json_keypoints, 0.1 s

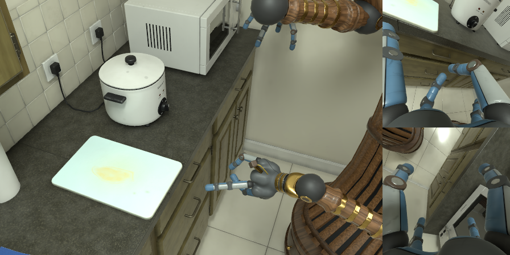R 290 -525 1119, 22 -4 -98, 55 -82 15, 195, tips 0 -110 179, 109 0 179, 0 109 179, -109 0 179. L 682 -52 921, 44 -80 -41, -8 -49 87, 13, tips 0 20 176, 140 0 163, 0 -12 174, -140 0 163. Camera 1132 694 1896, -28 -69 -67, -93 38 -1
{"right": {"points": [264.4, -520.7, 1236.3, 230.7, -437.0, 1102.7, 349.9, -613.4, 1135.7], "thumb": [0.0, -109.6, 178.9], "index": [109.4, 0.0, 179.0], "middle": [0.0, 109.4, 179.0], "ring": [-109.4, 0.0, 179.0]}, "left": {"points": [629.1, 44.1, 970.2, 680.7, -59.7, 935.0, 683.4, -43.4, 906.4], "thumb": [0.0, 20.3, 175.8], "index": [140.1, 0.0, 162.8], "middle": [0.0, -12.3, 173.6], "ring": [-139.6, 0.0, 163.2]}}

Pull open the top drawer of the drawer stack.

{"right": {"points": [264.4, -520.9, 1236.1, 230.9, -437.2, 1102.4, 349.9, -613.7, 1135.6]}, "left": {"points": [618.5, 26.5, 946.3, 680.9, -76.1, 923.0, 679.9, -56.0, 880.0], "thumb": [0.0, 23.6, 178.7], "index": [145.1, 0.0, 158.8], "middle": [0.0, -23.9, 179.0], "ring": [-147.6, 0.0, 156.2]}}
